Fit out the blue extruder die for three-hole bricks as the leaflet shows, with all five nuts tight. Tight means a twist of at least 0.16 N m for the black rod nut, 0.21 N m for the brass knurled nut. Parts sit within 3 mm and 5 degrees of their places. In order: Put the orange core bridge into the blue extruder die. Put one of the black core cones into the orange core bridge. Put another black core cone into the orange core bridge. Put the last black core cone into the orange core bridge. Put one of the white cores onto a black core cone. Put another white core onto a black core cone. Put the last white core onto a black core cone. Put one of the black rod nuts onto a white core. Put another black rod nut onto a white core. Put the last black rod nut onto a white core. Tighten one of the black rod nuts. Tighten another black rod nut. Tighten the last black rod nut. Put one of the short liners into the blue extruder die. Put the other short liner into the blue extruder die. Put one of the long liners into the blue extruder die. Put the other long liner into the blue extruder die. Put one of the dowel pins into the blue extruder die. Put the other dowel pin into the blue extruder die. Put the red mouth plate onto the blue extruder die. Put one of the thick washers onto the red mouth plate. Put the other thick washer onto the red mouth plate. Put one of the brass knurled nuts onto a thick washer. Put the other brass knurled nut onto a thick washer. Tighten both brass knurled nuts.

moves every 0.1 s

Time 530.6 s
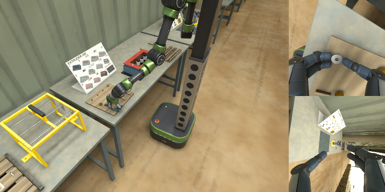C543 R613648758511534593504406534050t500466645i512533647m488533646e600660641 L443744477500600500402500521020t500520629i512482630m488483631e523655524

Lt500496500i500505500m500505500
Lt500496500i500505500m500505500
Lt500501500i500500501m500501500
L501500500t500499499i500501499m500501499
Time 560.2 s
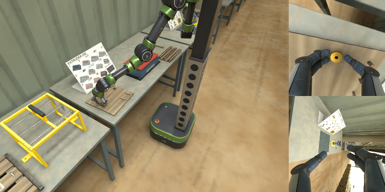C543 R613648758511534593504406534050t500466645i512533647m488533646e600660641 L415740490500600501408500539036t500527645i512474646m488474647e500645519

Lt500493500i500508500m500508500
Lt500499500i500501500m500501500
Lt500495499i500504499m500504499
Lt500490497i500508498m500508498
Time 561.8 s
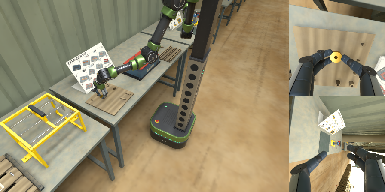C543 R613648758511534593504406534050t500466645i512533647m488533646e600660641 L420723499499600500414499550021t500519644i512481646m488481646e511652525

L532463553500516500500
L533468556500516499500
L534473558500516499500
L534477559501516499500
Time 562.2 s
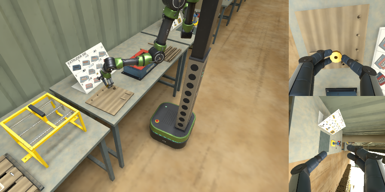C543 R613648758511534593504406534050t500466645i512533647m488533646e600660641 L431713517499600499424500565021t500519644i512481646m488481646e524657534

L535480560501516499500
L535481560501516500500
L535484561500516500500
L535486561500516500500
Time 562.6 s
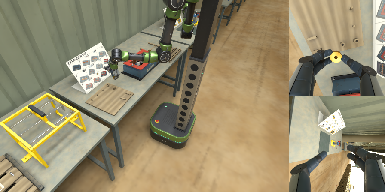C543 R613648758511534593504406534050t500466645i512533647m488533646e600660641 L442707537499600499437500578021t500519644i512481646m488481646e537660540

L536489562501516499500
L536490562501516499500
L536493562501517499500
L536495561501517500500
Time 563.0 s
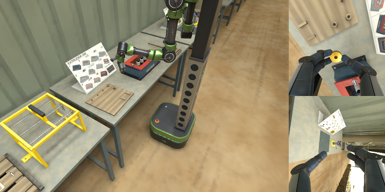C543 R613649758511534593504406534050t500466645i512533647m488533646e600660641 L455704558500600499453501588021t500519644i512481646m488481646e547660543

L535498561501516500500
L536500562501516500500
L536501562501516500500
L535502561501516500500
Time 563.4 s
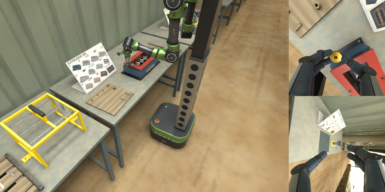C543 R613649758511534593504406534050t500466645i512533647m488533646e600660641 L467704579499600499471501596021t500519644i512481646m488481646e554660541

L533503558501515499500
L530503552501513499500
L523506540501511500500
L516507528501508500500
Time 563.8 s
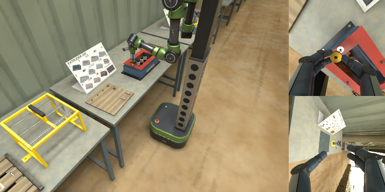C543 R613649758511534593504406534050t500466645i512533647m488533646e600660641 L476705594500600499484501599021t500519644i512481646m488481646e555660538

L509506516
L505503507
hold
hold
hold
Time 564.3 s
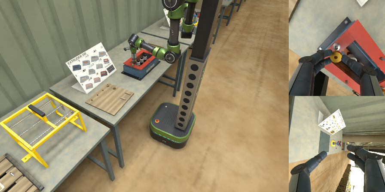C543 R613649758511534593504406534050t500466645i512533647m488533646e600660641 L478706598500600499488501599021t500519644i512481646m488481646e554660538

Lt500491498i500509497
hold
L500500499
L500500498
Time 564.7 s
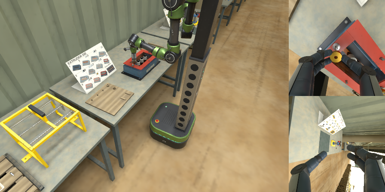C543 R613649758511534593504406534050t500466645i512533647m488533646e600660641 L478706598500600499488500599021t500519644i512481646m488481646e554660538

hold
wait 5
L500500499
L499502499
L498504499501500501500t500490497i500510497m500508498
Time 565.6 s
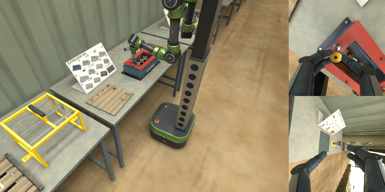C543 R613649758511534593504406534050t500466645i512533647m488533646e600660641 L478707598500600499488500599021t500519644i512481646m488481646e554660538

L497505499
L497505498
L497505498500500501500
L498505498
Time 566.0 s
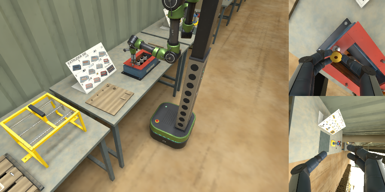C543 R613649758511534593504406534050t500466645i512533647m488533646e600660641 L476709598499600500488500599021t500519645i512481646m488481646e554660538

L498506499
L499506499501500501500
L500506499
L501506499
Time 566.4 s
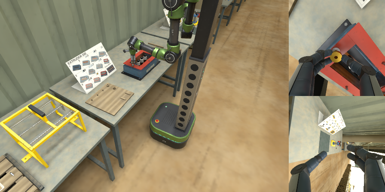C543 R613649758511534593504406534050t500466645i512533647m488533646e600660641 L476711598498600501488499599021t500519645i512481646m488481646e554660538

L501506499
L501506499
L501506499
L501506499
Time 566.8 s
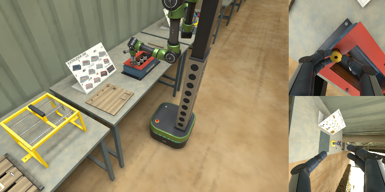C543 R613649758511534593504406534050t500466645i512533647m488533646e600660641 L476713598498600501488499599021t500519645i512481646m488481646e554660538

L501506499
L501505499
hold
hold
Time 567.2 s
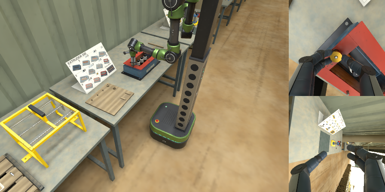C543 R613649758511534593504406534050t500466645i512533647m488533646e600660641 L476715598498600501488499599021t500519645i512481646m488482646e554660538

L501500499
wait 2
Lt500495498i500505498m500504499
Lt500501500i500501500m500501500
Lt500502500i500498500m500498500
Lt500502500i500497500m500497500
Lt500502500i500497500m500497500
Lt500502500
Lm500498500
Lt500502500i500499500m500498500
L500495499i500499500m500498500
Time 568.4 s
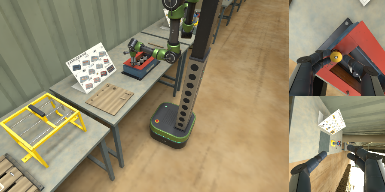C543 R613649758511534593504406534050t500466645i512533647m488533646e600660641 L476715598498600501488499599029t500524645i512477646m488478646e555660538

L501486499i500499500
L496475500500498500500
L488466501499495499500
L478467504499492499500
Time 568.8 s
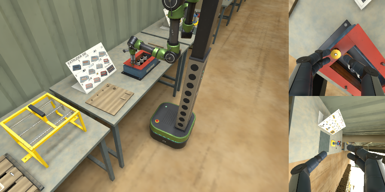C543 R614649758511534593504406534050t500466645i512533647m488533646e600660641 L474708598498600501486499599032t500525645i512476646m488476646e553660539

L470475505499490499500
L469486506500491499500
L473496504500493499500
L481501503500495499500
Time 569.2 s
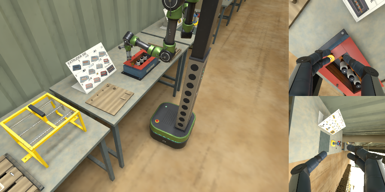C543 R613649758511534593504406534050t500466645i512533647m488533646e600660641 L465702600500600500476500597032t500525645i512476646m488476646e545660543

hold
hold
hold
hold
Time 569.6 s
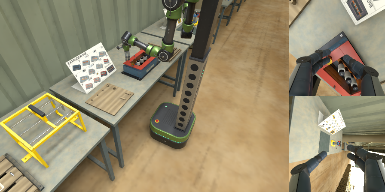C543 R613649758511534593504406534050t500466645i512533647m488533646e600660641 L462703601500600500473500596032t500525645i512476646m488476646e542660544

hold
B499500500
B493498500
B481495500
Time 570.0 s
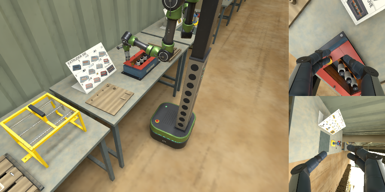C543 R614649758511534593504406534050t500466645i512533647m488533646e601660640 L462703601500600500473500596032t500525645i512476646m488476646e544660544

B468491500
B457487500
B448485500
B443484500
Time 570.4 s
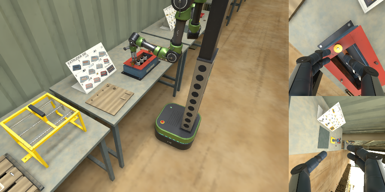C543 R632648753511534593504406534050t500466645i512533647m488533646e618660636 L481703596500600500473500596032t500525645i512476646m488476646e562660540

B441483501
B443484501
B449486500
B458488500
